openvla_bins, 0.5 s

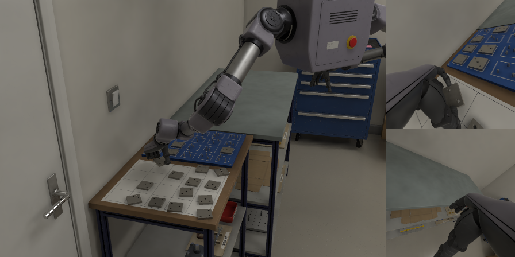R 648 -210 1994, 2 92 40, -47 -34 82, 96, tips 15 -12 123, 26 105 124, 5 106 125, -16 106 122, -40 102 103. L -131 138 1625, 15 87 48, 70 25 -67, 28, tips 15 -17 109, 23 -75 110, 5 -45 63, -12 -43 56, -28 -40 51. Base. Camera 809, -2 -92 -40

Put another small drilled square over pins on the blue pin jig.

128 128 128 128 128 128 255 128 128 128 128 128 128 128 128 128 128 128 128 128 128 128 162 114 159 130 196 158 34 128 128 128 128 128 128 128 128 128 128 128 128 128 128 128 128 128 128
